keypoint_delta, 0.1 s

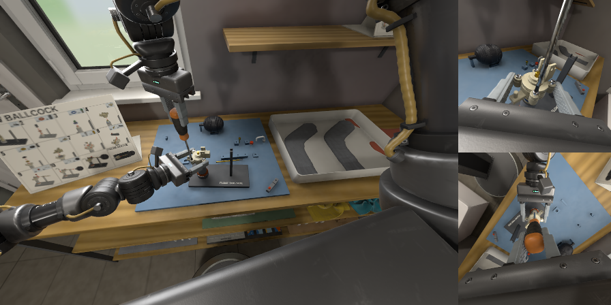R -133 248 328, 1 100 0, -87 1 50, 28. L -112 433 347, 70 22 68, 70 0 -72, 72. Base. Head -16 50. Camera 1399, 0 76 65, 100 0 0

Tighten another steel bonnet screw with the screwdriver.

R500503501469501506530500492 L500501500492501508506501493 B500500500
